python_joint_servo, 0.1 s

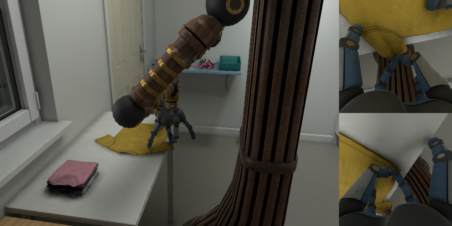R joints 83 64 -136 124 41 -73 -99, 374 -305 826, 0 0 -100, -93 36 0, 0, tips 0 -11 174, 116 0 177, 0 7 172, -116 0 177. L joints 21 45 -116 114 39 -90 -135, 308 -94 841, 0 0 -100, 52 -85 0, 0, tips 0 10 176, 116 0 177, -1 -4 172, -115 0 177. Torso joints 508. Base. Camera 85 1178 1521, 17 -91 -38, -98 -18 -1
right.servo_j([1.443, 1.120, -2.378, 2.158, 0.711, -1.267, -1.727])
right.gripper.move(0.000)
right.move_thumb(0.000, -0.011, 0.174)
right.move_index(0.116, 0.000, 0.177)
right.move_middle(0.000, 0.007, 0.172)
right.move_ring(-0.116, 0.000, 0.177)
left.servo_j([0.374, 0.784, -2.025, 1.985, 0.688, -1.565, -2.359])
left.gripper.move(0.000)
left.move_thumb(0.000, 0.010, 0.176)
left.move_index(0.116, 0.000, 0.177)
left.move_middle(-0.001, -0.004, 0.172)
left.move_ring(-0.115, 0.000, 0.177)
torso.move(0.508)
base.move(0.000, 0.000, 0.000)

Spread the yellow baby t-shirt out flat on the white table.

right.servo_j([1.441, 1.123, -2.374, 2.161, 0.715, -1.270, -1.726])
right.move_thumb(0.000, 0.004, 0.164)
right.move_index(0.116, 0.000, 0.176)
right.move_middle(0.000, -0.013, 0.156)
left.servo_j([0.368, 0.793, -2.009, 1.997, 0.703, -1.579, -2.361])
left.move_thumb(0.000, -0.008, 0.163)
left.move_middle(0.000, 0.018, 0.155)
left.move_ring(-0.116, 0.000, 0.177)
